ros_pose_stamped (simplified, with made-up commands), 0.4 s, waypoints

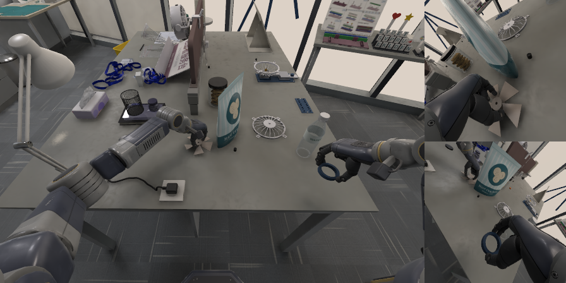R 407 -346 173, 0 0 -100, 91 41 0, 48, tips 15 16 125, 23 79 125, 7 78 126, -11 43 56, -22 42 51. L 649 55 26, 0 0 -100, -80 61 0, 23, tips 15 -20 125, 15 -73 125, 6 -43 74, -10 -40 66, -21 -39 60. Base. Head 0 48. Camera 112 -1 625, 67 0 -74, 0 -100 0
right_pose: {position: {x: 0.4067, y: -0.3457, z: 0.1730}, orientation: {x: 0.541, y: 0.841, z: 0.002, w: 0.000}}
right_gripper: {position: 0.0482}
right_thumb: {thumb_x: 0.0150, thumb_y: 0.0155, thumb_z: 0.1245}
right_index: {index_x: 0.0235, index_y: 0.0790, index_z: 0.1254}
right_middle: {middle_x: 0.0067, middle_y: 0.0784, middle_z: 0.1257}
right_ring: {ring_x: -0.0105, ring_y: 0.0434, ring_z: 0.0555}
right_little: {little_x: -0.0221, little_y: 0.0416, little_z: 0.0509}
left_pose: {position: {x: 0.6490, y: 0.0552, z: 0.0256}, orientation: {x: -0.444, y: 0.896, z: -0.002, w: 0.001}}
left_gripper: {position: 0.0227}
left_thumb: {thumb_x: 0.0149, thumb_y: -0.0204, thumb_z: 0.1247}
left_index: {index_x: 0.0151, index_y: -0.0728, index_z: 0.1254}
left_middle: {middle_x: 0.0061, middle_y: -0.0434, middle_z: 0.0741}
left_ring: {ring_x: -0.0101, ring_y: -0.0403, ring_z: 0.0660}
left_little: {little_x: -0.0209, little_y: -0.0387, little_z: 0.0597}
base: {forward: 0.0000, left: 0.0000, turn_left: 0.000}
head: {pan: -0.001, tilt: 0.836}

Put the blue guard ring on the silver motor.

right_pose: {position: {x: 0.4070, y: -0.3454, z: 0.1728}, orientation: {x: 0.541, y: 0.841, z: 0.000, w: 0.000}}
right_gripper: {position: 0.0331}
right_thumb: {thumb_x: 0.0154, thumb_y: 0.0342, thumb_z: 0.1216}
right_index: {index_x: 0.0224, index_y: 0.0701, index_z: 0.1244}
right_middle: {middle_x: 0.0067, middle_y: 0.0694, middle_z: 0.1237}
right_ring: {ring_x: -0.0103, ring_y: 0.0431, ring_z: 0.0555}
right_little: {little_x: -0.0213, little_y: 0.0406, little_z: 0.0517}
left_pose: {position: {x: 0.6477, y: 0.0557, z: 0.0202}, orientation: {x: -0.438, y: 0.899, z: 0.001, w: 0.002}}
left_gripper: {position: 0.0184}
left_thumb: {thumb_x: 0.0149, thumb_y: -0.0264, thumb_z: 0.1247}
left_index: {index_x: 0.0150, index_y: -0.0685, index_z: 0.1253}
left_middle: {middle_x: 0.0060, middle_y: -0.0443, middle_z: 0.0744}
left_ring: {ring_x: -0.0102, ring_y: -0.0403, ring_z: 0.0668}
left_little: {little_x: -0.0214, little_y: -0.0388, little_z: 0.0602}
base: {forward: 0.0000, left: 0.0003, turn_left: 0.000}
head: {pan: -0.003, tilt: 0.836}
